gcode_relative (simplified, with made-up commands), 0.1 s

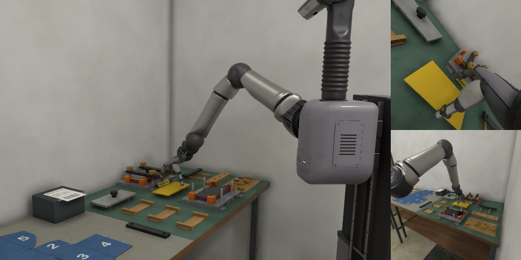R 469 -458 895, 0 -1 -100, 83 -56 0, 81, tips 13 -10 103, 20 88 105, 5 90 105, -8 34 55. Base. Camera 487 902 1307, -8 -99 -15, -100 8 2

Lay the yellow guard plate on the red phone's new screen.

G91 G1 X-0.2 Y-0.1 Z-5.5
